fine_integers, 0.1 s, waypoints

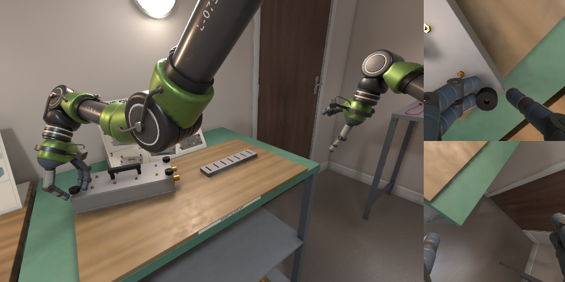R 395 -220 146, 67 -7 -74, 63 -48 62, 126, tips 0 -75 146, 12 74 147, -12 74 147. L 510 602 89, 1 0 -100, -75 67 -1, 30, tips 0 22 146, 12 -24 147, -12 -26 148. Base. Camera -71 411 404, 86 -34 -38, -39 -92 -6
39486,-21978,14558,22432,12892,8152,12610,0,-7485,14559,1152,7368,14672,-1151,7368,14672,51035,60191,8916,-12804,28631,-76,3049,0,2250,14552,1151,-2416,14711,-1151,-2602,14776,0,0,0

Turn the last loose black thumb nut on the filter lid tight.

39361,-22060,14589,22438,12885,8175,12610,0,-7483,14560,1152,7360,14675,-1151,7360,14675,54232,60847,8978,-12784,28634,2,2660,0,2248,14556,1151,-2115,14681,-1152,-2003,14630,-35,-18,11
